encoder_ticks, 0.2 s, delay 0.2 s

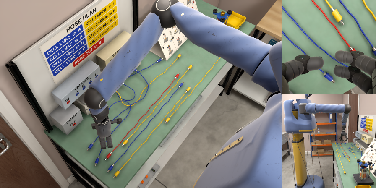R joints 90 2 -115 96 -65 -3 39, 638 164 70, 0 -1 -100, -82 58 -1, 18, tips 0 -21 159, 15 20 160, -15 20 160. Torso joints 881. Base. Camera 115 464 1319, 39 -40 -83, -72 -70 0
3076,2067,736,3145,1303,2014,2496,18,0,-21,159,15,20,160,-15,20,160,881,0,0,2048

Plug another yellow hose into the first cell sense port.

3097,2002,709,3202,1337,2007,2288,18,0,-21,159,15,19,160,-15,20,160,878,0,0,2048
